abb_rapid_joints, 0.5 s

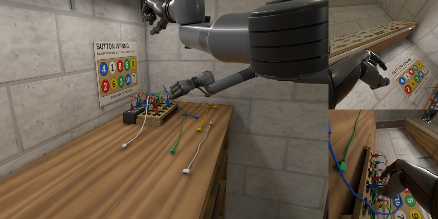R joints 19 60 -41 78 -13 30 19, 652 -284 955, 79 14 -59, 9 94 34, 12, tips 16 26 124, 25 66 125, 6 44 75, -13 41 66. L joints 16 78 -20 137 -4 -24 82, 543 120 1289, 70 -42 -58, -49 30 -82, 12, tips 16 -27 124, 25 -66 125, 6 -44 75, -13 -40 67. Torso joints 743. Base. Camera 153 840 1226, 42 -87 -27, -90 -43 -2
T_ROB_R: MoveAbsJ [18.5,60.0,-41.4,78.3,-13.5,29.6,18.5], vmax, fine, tool0;
T_ROB_R: g_MoveTo 11.8;
T_ROB_R: Set_thumb [16.5,26.3,123.8];
T_ROB_R: Set_index [25.2,65.8,125.2];
T_ROB_R: Set_middle [5.6,43.5,74.8];
T_ROB_R: Set_ring [-13.1,40.5,66.2];
T_ROB_L: MoveAbsJ [15.7,78.3,-19.7,137.4,-4.2,-24.5,82.1], vmax, fine, tool0;
T_ROB_L: g_MoveTo 12.0;
T_ROB_L: Set_thumb [16.4,-26.6,123.8];
T_ROB_L: Set_index [25.3,-66.3,124.7];
T_ROB_L: Set_middle [5.6,-43.8,74.9];
T_ROB_L: Set_ring [-13.1,-40.4,66.8];
Set_torso [743.2];
Set_base [0.0,0.0,0.0];

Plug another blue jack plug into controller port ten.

T_ROB_R: MoveAbsJ [6.6,68.1,-29.8,98.6,-12.1,15.2,23.1], vmax, fine, tool0;
T_ROB_R: g_MoveTo 12.3;
T_ROB_R: Set_thumb [16.6,26.2,123.8];
T_ROB_R: Set_index [24.9,65.1,125.1];
T_ROB_R: Set_middle [5.6,43.5,75.0];
T_ROB_R: Set_ring [-13.2,40.5,66.3];
T_ROB_L: MoveAbsJ [15.7,78.3,-19.6,137.5,-4.2,-24.5,82.1], vmax, fine, tool0;
T_ROB_L: g_MoveTo 12.1;
T_ROB_L: Set_index [25.5,-66.3,124.7];
T_ROB_L: Set_middle [5.6,-43.7,75.5];
T_ROB_L: Set_ring [-13.2,-40.6,66.9];
